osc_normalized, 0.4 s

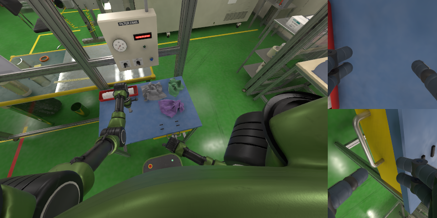R 281 -151 811, 58 -29 -76, 76 -14 64, 36, tips 0 -27 145, 12 26 146, -12 26 147. L 623 152 898, 30 1 -95, -95 -2 -30, 77, tips 0 48 146, 12 -46 146, -12 -47 147. Base. Camera 95 -15 1734, 45 -11 -88, -23 -97 0

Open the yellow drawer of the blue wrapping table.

[-0.005, -0.019, -0.238, -0.048, -0.181, 0.205, 0.43, 0.000, 0.000, 0.000, 0.000, 0.000, 0.000, 0.000, 0.000, 0.000, 0.000, 0.000, 0.000, 0.000, 0.000, 0.000, -0.22, 0.000, 0.000, 0.000, 0.000, 0.000, 0.000, 0.000, 0.000, 0.000, 0.000, 0.000, 0.000]
